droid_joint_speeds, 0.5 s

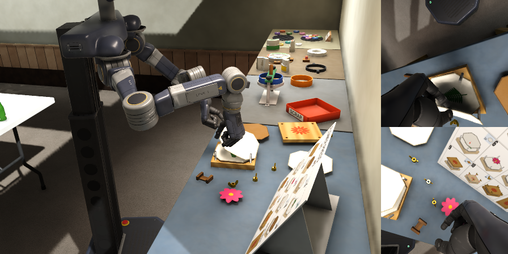R joints 61 82 -78 77 83 -103 45, 452 -349 1049, -58 35 -74, 64 -37 -67, 9, tips 15 30 125, 15 64 126, 7 43 74, -10 40 66, -22 39 59. L joints 5 48 -67 94 34 -84 -103, 475 -86 976, 83 -18 -53, 56 33 76, 0, tips 15 -34 124, 16 -54 126, 6 -44 65, -10 -42 57, -22 -41 52. Torso joints 651. Base. Camera 398 -1498 1658, -4 90 -44, 100 2 -5

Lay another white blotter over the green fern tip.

[0.00, 0.00, 0.00, 0.00, 0.00, 0.00, 0.00, 0.90, 0.000, 0.000, 0.000, 0.000, 0.000, 0.000, 0.000, 0.000, 0.000, 0.000, 0.000, 0.000, 0.000, 0.000, 0.000, 0.04, -0.08, -0.03, -0.01, 0.03, 0.00, -0.02, 0.89, 0.000, 0.001, 0.000, 0.001, -0.002, -0.002, 0.000, -0.002, 0.011, 0.000, 0.004, 0.010, 0.001, 0.003, 0.009, 0.000, 0.000, 0.000, 0.000]
